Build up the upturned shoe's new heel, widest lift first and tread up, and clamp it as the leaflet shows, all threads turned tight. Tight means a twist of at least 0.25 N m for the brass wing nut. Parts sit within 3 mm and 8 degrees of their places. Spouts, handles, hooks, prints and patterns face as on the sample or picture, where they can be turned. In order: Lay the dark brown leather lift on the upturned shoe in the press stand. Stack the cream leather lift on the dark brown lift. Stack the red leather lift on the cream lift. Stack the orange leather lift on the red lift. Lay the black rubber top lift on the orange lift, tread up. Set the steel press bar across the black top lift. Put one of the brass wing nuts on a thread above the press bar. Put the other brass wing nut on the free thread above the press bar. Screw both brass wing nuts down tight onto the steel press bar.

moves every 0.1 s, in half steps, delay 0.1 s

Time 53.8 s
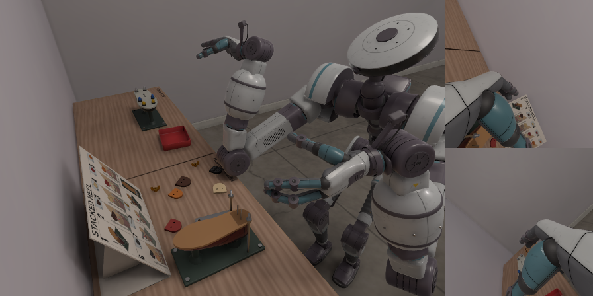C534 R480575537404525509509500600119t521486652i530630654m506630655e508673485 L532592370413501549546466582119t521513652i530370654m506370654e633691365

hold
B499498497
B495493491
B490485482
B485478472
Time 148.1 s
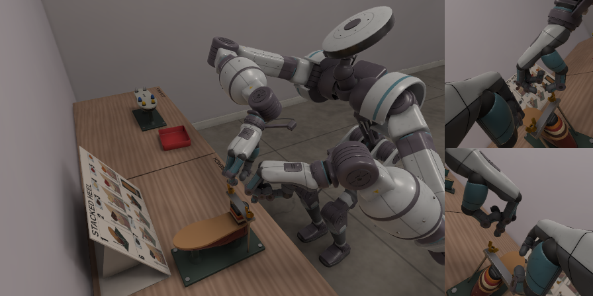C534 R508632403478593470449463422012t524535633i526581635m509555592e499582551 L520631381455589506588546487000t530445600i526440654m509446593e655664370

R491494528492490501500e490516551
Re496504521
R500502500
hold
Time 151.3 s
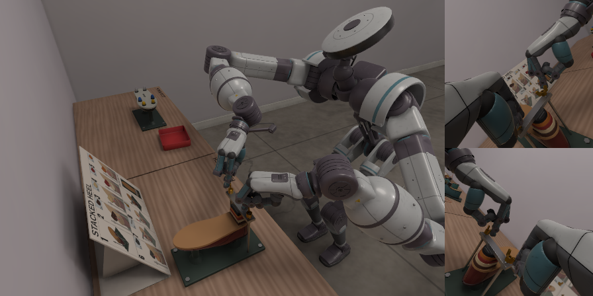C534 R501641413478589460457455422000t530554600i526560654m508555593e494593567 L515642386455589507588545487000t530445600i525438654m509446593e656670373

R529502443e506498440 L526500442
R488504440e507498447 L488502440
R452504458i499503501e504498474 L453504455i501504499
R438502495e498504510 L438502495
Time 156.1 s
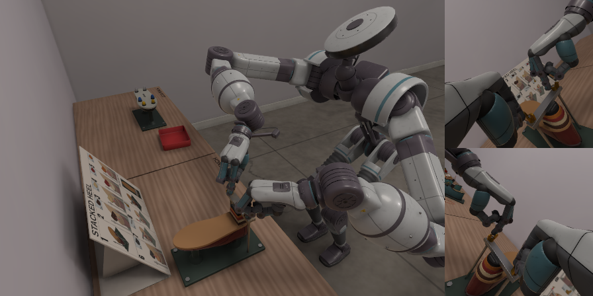C534 R502642405479589460459455421000t530554600i526561654m508554593e495594561 L514642377455589506588546488000t529446601i527447649m509446593e653669372

R473478499 L492482501i497483506
R476462495 L491464495i498486505
R478444499 L496450495i498487504
R479434512e508460512 L504448494i500501500
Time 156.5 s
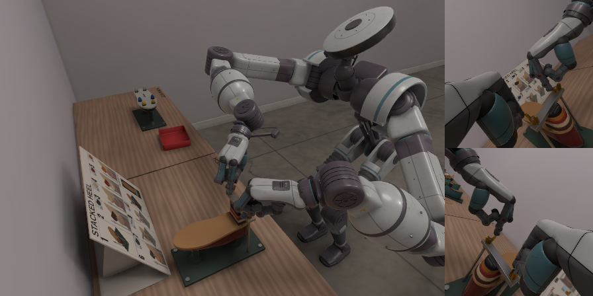C534 R501640403479590461458456421000t530554600i527555652m508554593e495592559 L513639376455589507588546487000t529446600i525436655m509446593e652667372

R494444520498500501500i499500500e506464524 L513448490i501506498
R489454549496502502500i500500501e501476556 L536454464501488506500i501507498
R477466585493504503500e496494594 L562460437501476513500i501504499
R469470615490506507500i500499500e495510625 L578464425501464517500
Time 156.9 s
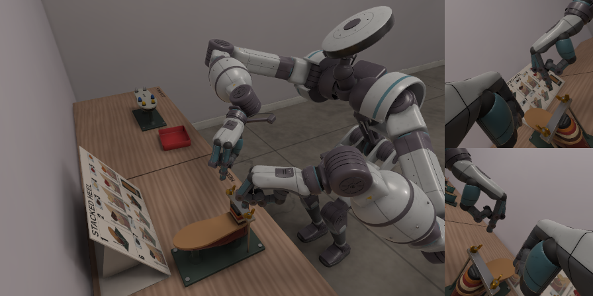C534 R497628408477589460457454422000t530554600i526559653m508554593e496585565 L515629373454589506588547489000t529446600i526438654m509446593e652663370

R466474629486508508500i500499500e499524634 L582468428498458521500
R465482632484510509500e505534643 L581476426497460519500
R464486628486510508500e513538637 L577480423497468517500
R467490616490508507500e520532627 L559486436498480510500
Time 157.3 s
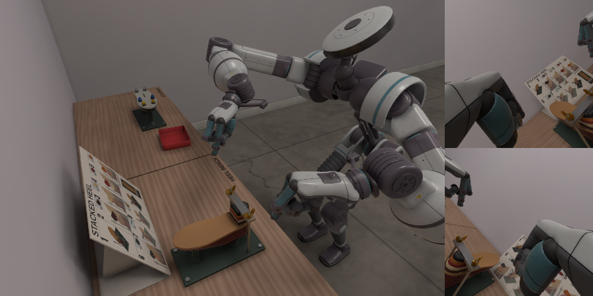C534 R491622432470583452456444430000t530554600i526560654m508554593e496590591 L532622357443582492581558512000t529446600i526439654m509446593e674662370

R471488601493506503500e525522609 L539492456
R478490578e525510583 L519496478
R484496556e520504559 L507502492
R491496528e511500530
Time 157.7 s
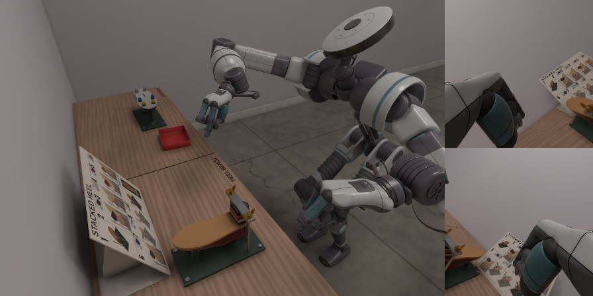C534 R485620452465579449455438435000t530554600i526559654m508554593e501595614 L541619347440579486576562519000t529446600i526439654m509446593e683662371

R495500509e504498509
Re500498500 L499502498
hold
hold
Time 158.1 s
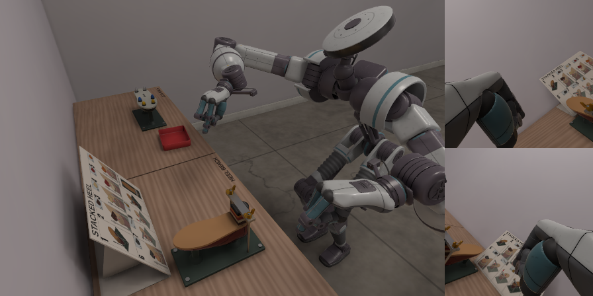C534 R483619457466579449455439435000t530554600i526559654m508554593e502595618 L541619347440579486577561519000t529446600i526439654m509446593e683662371

hold
Rt500501501i500503501
Rt499500516i498519504m500501511
Rt496482543i499538505m498515538
Rt493448551i502552502m497540555
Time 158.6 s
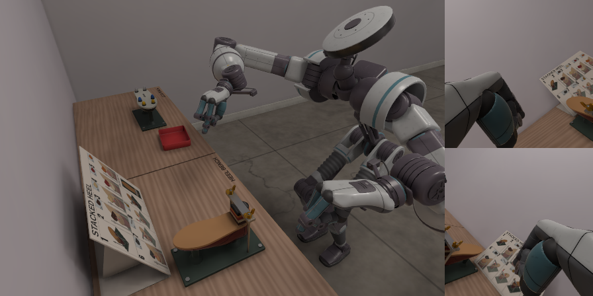C534 R483619457466579449455439435000t530555604i525565655m508554596e502595618 L541619346440579486577561519000t529446600i526439654m509446593e683662371

Rt493436533i504554496m498565545
Rt496456511i505536495m500555522
Rt498478498i503519495m500536504
Rt499491498m500516500
